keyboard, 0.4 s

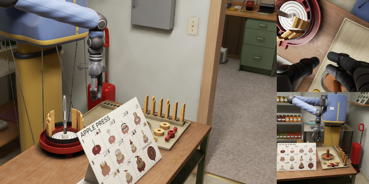R -173 745 1765, 1 100 -10, 6 10 99, 14, tips 0 -19 176, 15 18 178, -15 18 178. Camera 948, 2 37 93, 100 -5 0

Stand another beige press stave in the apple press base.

> d82 f7 w68 i1 q24 middle 0 1 0
